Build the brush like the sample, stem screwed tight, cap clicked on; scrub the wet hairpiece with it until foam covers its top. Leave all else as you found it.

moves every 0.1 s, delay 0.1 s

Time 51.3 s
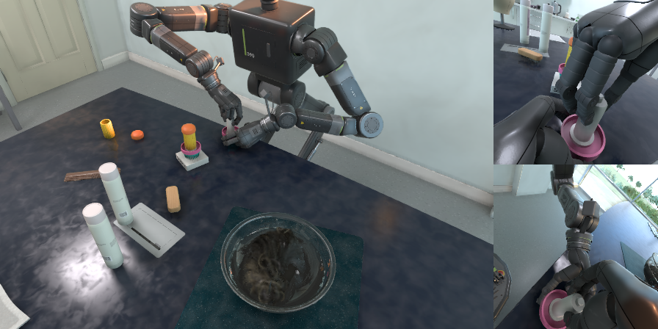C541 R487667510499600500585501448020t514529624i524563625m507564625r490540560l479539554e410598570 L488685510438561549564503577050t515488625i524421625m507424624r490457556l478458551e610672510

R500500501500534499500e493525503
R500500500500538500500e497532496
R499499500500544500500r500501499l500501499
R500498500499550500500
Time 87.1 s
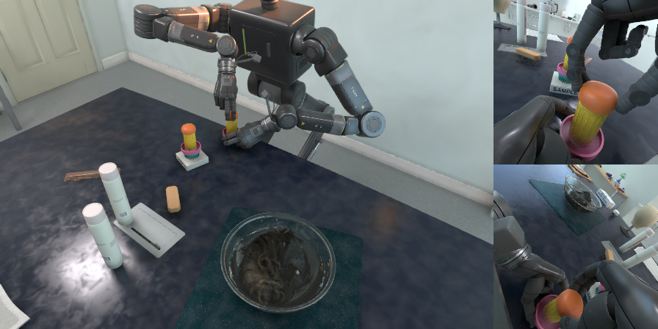C541 R488661510500600500499500400037t517520624i524573625m505572625r490543556l478542551e415598562 L488685510440562551566503575049t513485624i524419625m507423625r490457556l478458551e611670508

Ri501500500m501502500 Li501498500m501498500
R501500501500499500500t498499500i501501500m500502500 Lt501500500i500498500m501498500
Rt499499500i500502500m500502500 Lt501500500i500498500m500498500
R500498501500498500500t500495499i500505500m500506500r500499501l500499501 Lt501505500i500495500m500495500r500501501l500501501
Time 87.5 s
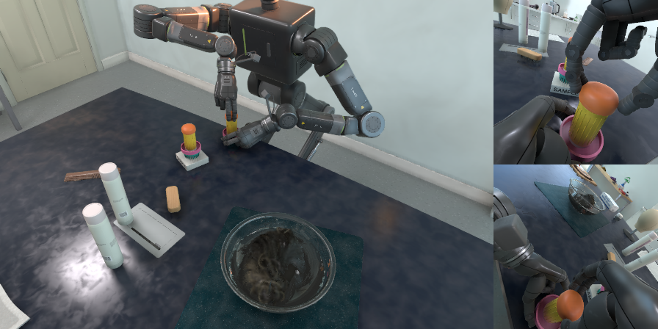C541 R488661510500600500502500400042t514517625i525574626m506574625r490543556l478542551e414599563 L488685510439561550565503576055t512488624i524417626m507421625r490457556l478458551e611671509

R499493501t501491499i499511499m500513499r500497503l500499504 Lt502511500i500490500m499490500r500500503
R498485501499498500500t501488500i499514500m500517500r500498506l500499503 Lt503516500i500486500m499485500r500501504l501502505
R495478503498497500500t501491500m500511500r500500505l501499505e495484512 Lt502515500i500484499m499483500r500503504l500501504
R489474505496496501500t501499500i499500500m500500501r500500503l501499504 Lt501511500i500488499m500486500r500502506
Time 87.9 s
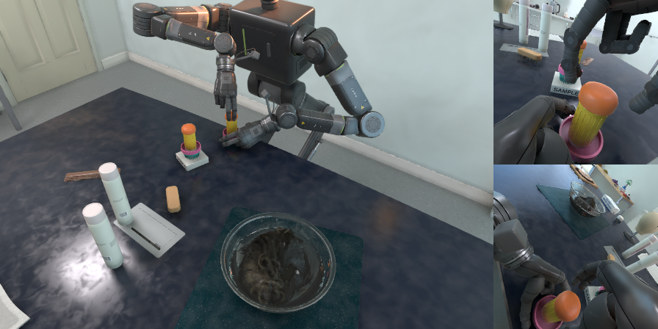C541 R488657510500600499504499400066t514507624i524587625m506590625r490540561l478540555e414597564 L488685510439561550565503576081t514501624i524403626m506408625r490458559l479460554e611671509

R475475509492495503500m500495500r500500502l501499504 L500497500498502499500i499495499l500501504
R462478513488494505500m500495500r500500502l500500502 L501493499497504498500i499501500m500497500l501501504
R454481516485494506500r500500502 L502487498495508497500r500500502
R453483517484494506500r500500502l500500501e473507570 L503483497493511497500
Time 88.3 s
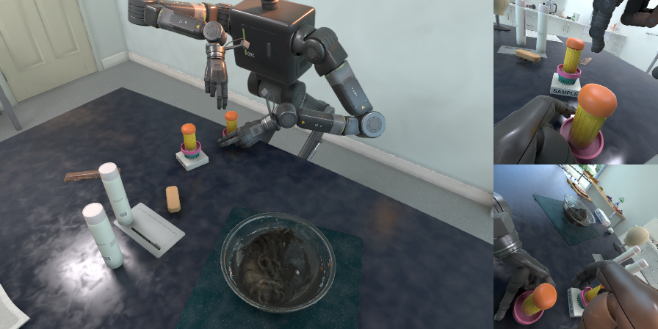C541 R477648513495599487512487402063t515508624i524585625m506586625r490541564l479539559e407593576 L489684509442564551567503574096t515509624i523400626m506397625r490460565l479461559e611670507

R457485515486494505500r500500502e480509569 L503481496491513497500
R461486513487494505500e487511566 L503481497490515497500
R467488510489495504500e493510557 L501482499489516497500
R473491508491496503500 L499486500489516498500
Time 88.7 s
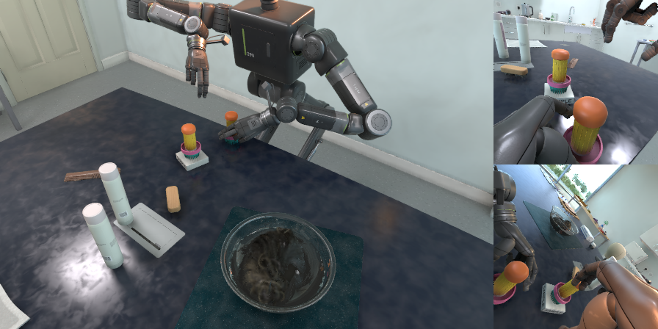C541 R461642518490594467521470407062t515508624i524585625m506586625r490540566l478539560e399596603 L490677508454572552580509559095t515509624i523401626m506397625r490460566l479461559e610661494

R480493505494498502500 L497489502489516499500
R487495503496499501500 L497490502489516500500t500496501i501497499m500503500
R494497502 L497490503488516500500t500491501i501503499m500508500
L496490503488515500500t500488500i500507499m500512500
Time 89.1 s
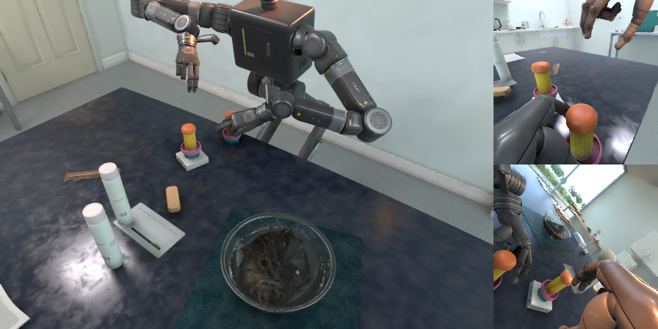C541 R453640520489591460525463410062t515508624i524585625m506586625r490540566l479539560e398599618 L490673509466581549591515538092t515507624i523401627m506399625r490460566l479461559e605655485

L496491503489514499500t500490500i500507499m500511500
R500499500 L496492503490513500500t500498499i500506499m500505500
L497493503492511500500t500497500m500503500
L498494503494509500500t500495500i500501500m500503500
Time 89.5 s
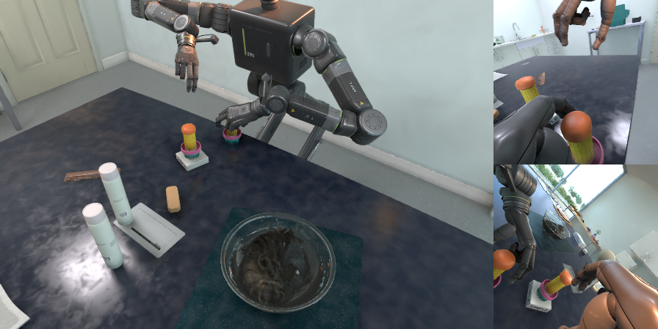C541 R453640520489591460525463410062t515508624i524585625m506586625r490540566l479539560e398599619 L488670509475588541597519518072t515497624i524410625m506410625r490460566l479461559e599654479

L499495502495507500500t500482499i500506500m500509499r500500498l500499498
L499497502497505500500t500497500i500503500m500502500r500500501l500499500
L500498501t500505500i500499500m500498500r500500501l500500501
Li500497500
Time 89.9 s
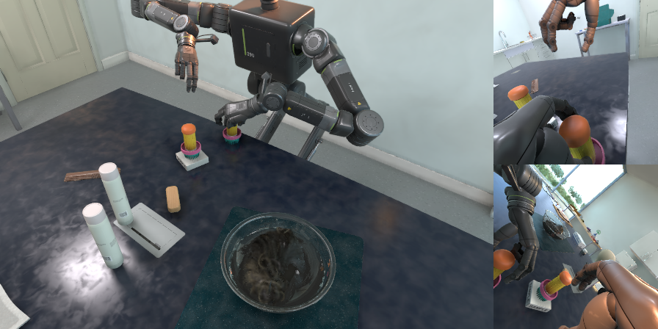C541 R453640520489591460525463410062t515508624i524585625m506586625r490540566l479539560e398599619 L488669510479590538598520508057t515487624i524415625m506415625r490460565l479460559e596653477

Lt500505500
Lm500499500
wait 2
L501499500499500499500t500498500i500503500m500503500
Lt500492500i500508500m500508500
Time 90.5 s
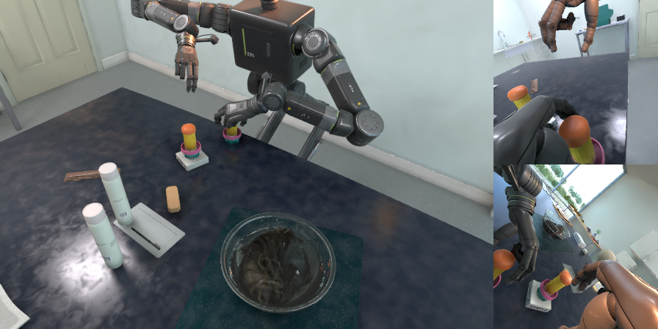C541 R453640520489591460525463410062t515508624i524585625m506586625r490540566l479539560e398599619 L488669510479590538598519508068t515495625i524412625m506412625r490460566l479461560e595653477

L501499501t500489500i500512500m500512500
Lt500489500i500512500m500512500
Lt500490500i500512500m500512500
Lt500490500i500512500m500512500
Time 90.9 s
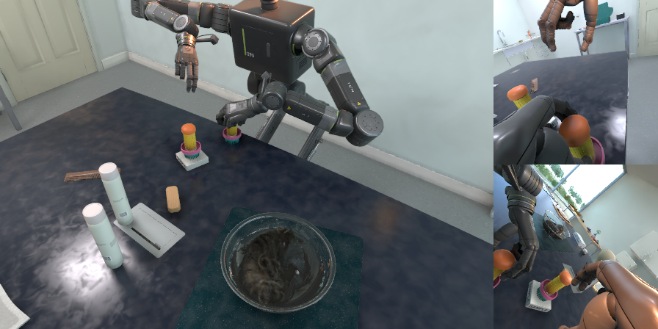C541 R453640520489591460525463410062t515508624i524585625m506586625r490540566l479539560e398599619 L488669510480590538598519508043t515483625i524425625m506425625r490460566l479461560e595653477

Lt500490500i500508500m500510500
Lt500500499i500501500m500500499
Lt500493498i499503499m500501498r500500499l500500499
L501496500500499500500t501483496i499507498m500506497r500500497l501500497
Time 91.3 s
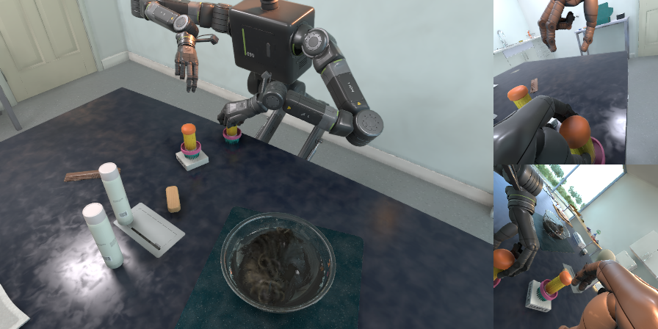C541 R453640520489591460525463410062t515508624i524585625m506586625r490540566l479539560e398599619 L488669510480590538598519508035t515481625i524431626m506431625r490460566l479461560e595653477

L501488500500497500500t502473492i498513496m499512496
L502479494500493500500t503470491i498515496m499514495r500500497l501499497
L504473485500489500500t503469490i498516495m499516494r500500497l501500497
L506471471500486500500r500500497l500500498
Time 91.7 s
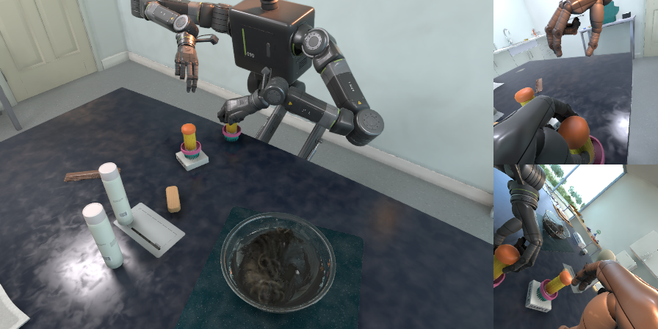C541 R453640520489591460525463410062t515508624i524585625m506586625r490540566l479539560e398599619 L489664508478590537597518514031t515478624i523432625m506432625r490460563l479460556e595652476

L509472458500484500500m500515495r500500497l500500498
L510475450500483501500r500500497l500500498
L511476447500482501500
L511478448500483500500i498515496r500499498l500499498
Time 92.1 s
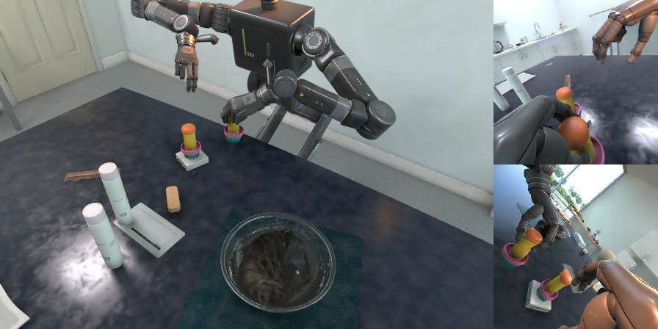C541 R453640520489591460525463410062t515508624i524585625m506586625r490540566l479539560e398599619 L491654491470590531592519535031t515478624i524433625m506432625r491460559l479460553e601643474

L511478447500482500500
L511480447500482500500
L511480446499482500500r499499499l500499499
L511482446499482500500
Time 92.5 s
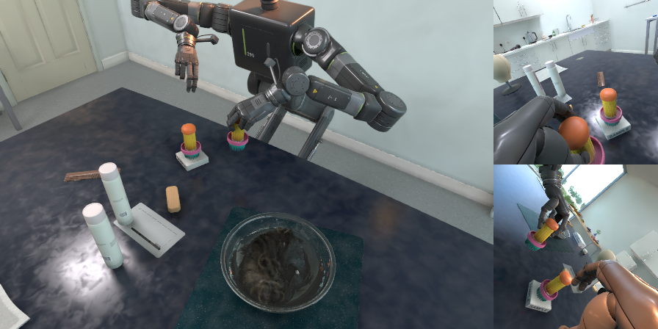C541 R453640520489591460525463410062t515508624i524585625m506586625r490540566l479539560e398599619 L495646470463590523581519556031t515478624i524433625m506432625r491459558l479459552e607636474

L511483446499481501500
L510484446500481501500r500499499
L510485445500481501500
L510487446500482500500
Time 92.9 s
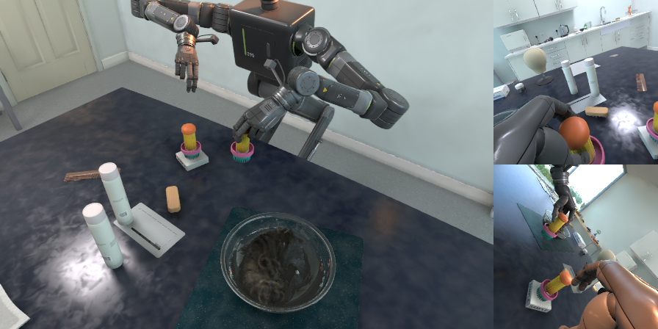C541 R453640520489591460525463410062t515508624i524585625m506586625r490540566l479539560e398599619 L499640447458590513564519575031t515478624i524433625m506432625r490458556l478459551e607633474

L511488446499482500500
L511488446499481500500
L511490445499481500500
L510491446499481500500
